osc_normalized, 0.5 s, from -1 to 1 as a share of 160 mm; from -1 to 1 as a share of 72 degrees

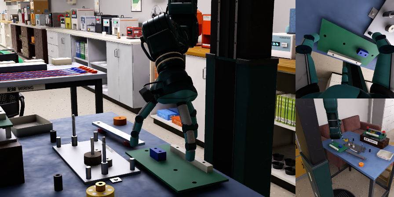R 285 315 921, 0 0 -100, -5 -100 0, 146, tips 0 -79 152, 72 42 152, -71 41 152. Base. Camera 681 1061 1202, -40 -89 -21, -91 41 -1

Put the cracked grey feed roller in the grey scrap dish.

[0.334, -0.355, 0.210, 0.003, 0.003, -0.123, -0.53, 0.000, 0.049, 0.001, -0.097, -0.057, 0.000, 0.093, -0.054, 0.001, 0.000, 0.000, 0.000]
